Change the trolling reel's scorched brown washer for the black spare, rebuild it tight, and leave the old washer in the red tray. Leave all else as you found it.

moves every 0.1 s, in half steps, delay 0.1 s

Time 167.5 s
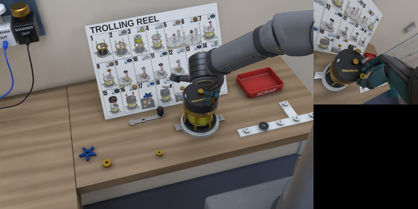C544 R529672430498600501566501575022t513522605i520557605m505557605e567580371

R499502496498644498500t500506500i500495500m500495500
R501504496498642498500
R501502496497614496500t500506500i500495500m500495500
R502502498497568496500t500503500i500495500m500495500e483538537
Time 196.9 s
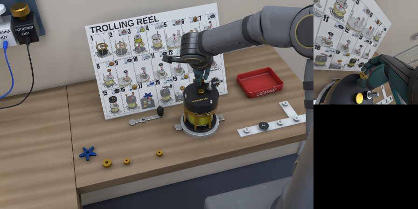C544 R524672451498600500563501578023t513522604i520556605m506557605e564590384

R500502498497644496500t500504500i500497500m500496500
R499502496498644498500t500505500i500496500m500495500e426596560
R499502496498630498500i500496500m500495500
R501502496498586498500t500505500i500495500m500495500
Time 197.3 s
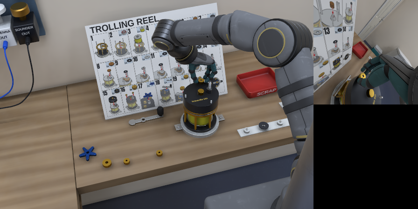C544 R524672451499600501600501507016t513525605i520553605m506553605e552604393

R502502498498542498500t500499500i500495500m500498500
Rt501504499i499499500m500498499
Rt501509497i499498499m499496498
Rt502514496i499497498m499494497
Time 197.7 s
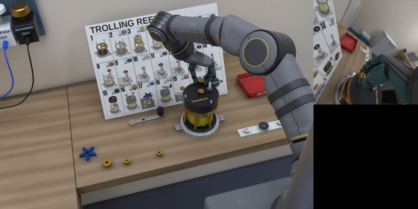C544 R524672451500600500599500488013t513526604i520551605m505551605e549608395

hold
R502498500500470500500i499495498
R502498500500428500500m500494498
R502498500500392500500e551422464
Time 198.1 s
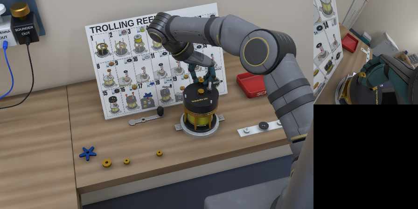C544 R523673451500600500600500503011t513527604i520551605m505551605e551605394

R502498500500374500500t500512496
R502498502500370500500t500514495i499494498m500494497
R502498502500368500500e570428443
R502498502500368500500
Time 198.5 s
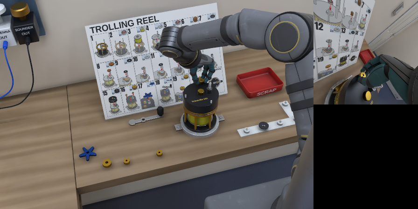C544 R524672451500600500572500570011t513527604i520551605m505550605e561591385

R502498502500368500500
R502498500500370502500e569462451
R502498500500370502500
R502500500498374502500
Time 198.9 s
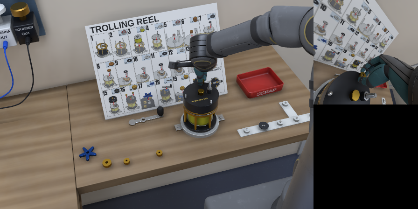C544 R524673450501600500512500599011t514528604i520551605m505550605e570585379

R502500502500378502500t499513496e612536518
R500500502500380502500
R501498504500382502500
R501496504501380504500
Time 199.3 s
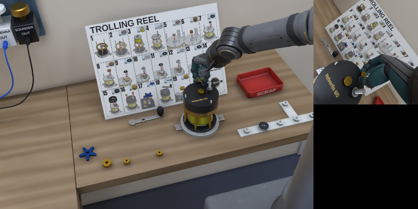C544 R524673450502600500437501578010t512528604i520551605m505551605e593594382

R501496504499374504500
R503496504499370504500
R501498504498368502500e484640567
R500498502498368502500
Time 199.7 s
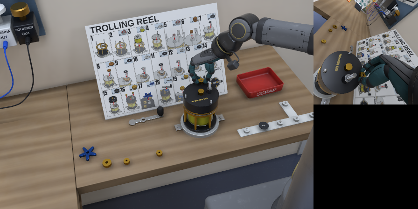C544 R524672451502600501401501515011t513528604i520551605m505551605e603620393

R500500502496368503500
R500500500496368501500
R500500500496368501500
R500498498496396501500
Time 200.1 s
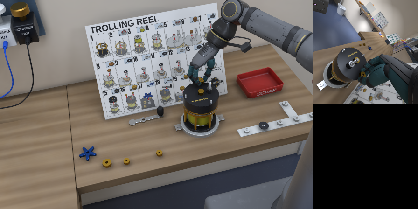C544 R524672451500600502418501442010t513528604i520552605m505551605e586630402

Rt498511496m500494498
R500498498498508500500t499505498i499497499m500497499e506504501
R502500500498570498500t501500500i500501500m500501500e584500481
R502498500498616500500t500499500
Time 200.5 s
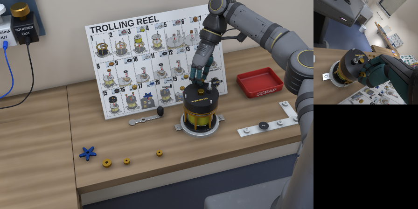C544 R524672451500600501430501428012t513527604i520552605m505551605e577630404

R502498500498636500500t500499500i500502500m500502500e640472447
R502498498498642502500t500498500i500502500m500502500
R500498498500644502500t500497500i500503500m500503500
R500500498501642504500e550386430
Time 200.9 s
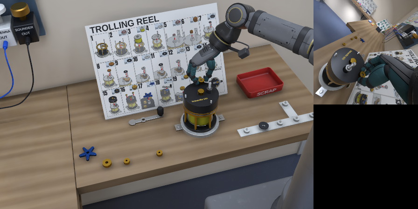C544 R524672451502600501400502497016t513525604i520555605m505553605e598626397

R500500498501640504500i500501500m500502500
R499504496501636504500t500498500
R499504496498632502500m500501500
R502502498500632502500
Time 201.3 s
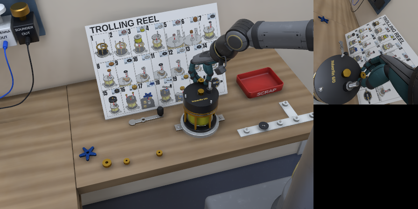C544 R523673450502600499435502576020t513523604i520555605m505556605e594595383

R505496503502634502500
R505494507504638501500i499502501
R503494508504640501500m501500500
R499494506504642499500i500501500
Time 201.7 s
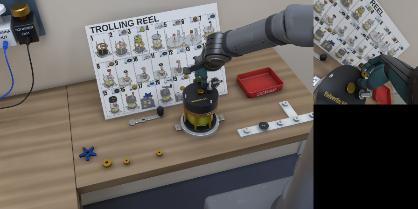C544 R524673450499600498507502600022t512522604i520557605m505556605e571584377

R501494504504644497500
R500496502501644496500
R500498500499644496500
R500500498500644498500t500504500i500496500m500495500e429588563
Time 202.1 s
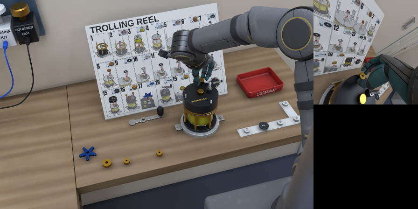C544 R524672451499600500572501570022t513522604i520557605m506556605e561588382

R500500498500644498500
R499500496498626498500t500504500i500496500m500495500
R499500496498582498500t500499500i500495500m500495500
R500500498498540498500i500495500m500499500
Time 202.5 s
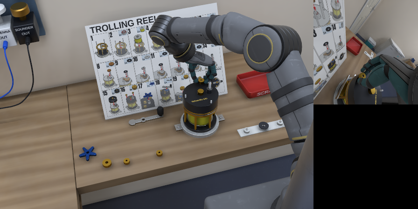C544 R524672451499600500600501493015t513525604i520552605m506552606e549606393

Rt500502500i499500500m499498499
R500500500t501508498i499499499m499497498
Rt501509498i499499499m499496498
R502500500500496500500t501510498i499497499m500495498
